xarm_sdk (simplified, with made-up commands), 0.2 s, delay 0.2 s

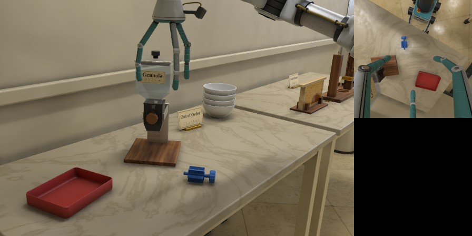R 579 45 319, -1 1 -100, 18 98 0, 138, tips 0 -78 202, 64 37 204, -64 37 204. Base. Camera 29 885 526, 50 -81 -30, -85 -53 4
arm.set_servo_cartesian([578.7, 44.8, 318.8, 179.7, -0.3, 169.7])
arm.set_gripper_position(671)
arm.move_thumb(0.0, -78.4, 202.3)
arm.move_index(64.1, 37.0, 203.5)
arm.move_middle(-64.0, 37.0, 203.5)
base.move(0.0, 0.0, 0.0)

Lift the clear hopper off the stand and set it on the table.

arm.set_servo_cartesian([663.2, -47.5, 392.8, 180.1, 0.2, 156.8])
arm.set_gripper_position(807)
arm.move_thumb(0.0, -89.8, 199.6)
arm.move_index(77.6, 44.3, 199.5)
arm.move_middle(-77.6, 44.3, 199.5)
